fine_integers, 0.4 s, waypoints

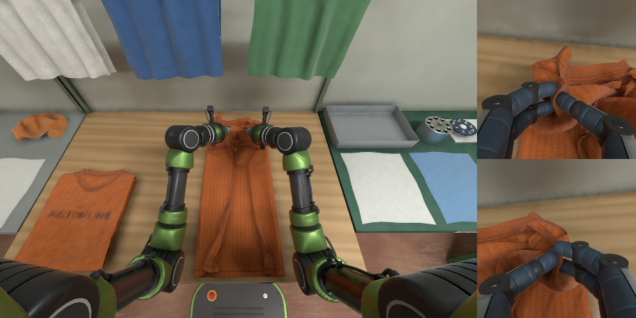R 651 -76 939, 77 1 -63, 0 -100 0, 0, tips 0 -7 142, 12 5 144, -12 7 144. L 657 82 939, 77 0 -63, 0 -100 0, 0, tips 0 7 142, 12 -8 145, -12 -8 144. Base. Head 0 55. Camera 106 0 1525, 57 0 -82, 0 -100 0
65150,-7643,93927,-28337,-20,-13426,0,0,-681,14169,1151,505,14363,-1152,702,14407,65715,8194,93913,28375,-6,13418,0,0,738,14210,1152,-811,14472,-1151,-826,14447,0,0,0,20,9589

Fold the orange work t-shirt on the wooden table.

60784,-7657,97471,-27916,-30,-14279,0,0,918,13269,1151,-601,13854,-1151,-605,13838,61271,8211,97416,27932,-7,14306,0,0,-844,13369,1152,580,13855,-1151,614,13757,-1,15,5,28,9589
